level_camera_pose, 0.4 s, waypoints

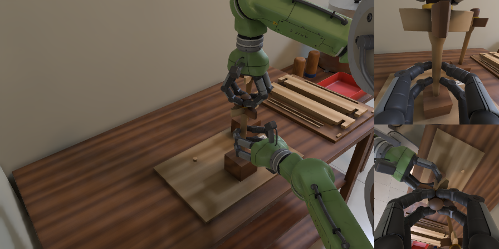R 128 435 678, 0 100 0, -87 0 49, 1, tips 19 -9 130, 18 7 130, -18 8 130, -18 -9 130. L 131 540 673, -41 21 89, 91 0 42, 12, tips 18 13 146, 18 -14 146, -18 -14 146, -18 13 146. Base. Camera 1466, -3 59 81, 100 5 0
R532609419500600500413500549001t500500500i500500500m500500500r500500500 L533635418459521589591500542012t500500500i500500500m500500500r500500500 B500500500

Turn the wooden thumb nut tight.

R532609420500600500482500598000m500498499r500501500 L533635418459521589591500542000t500490496i500513495m501511496r501490496
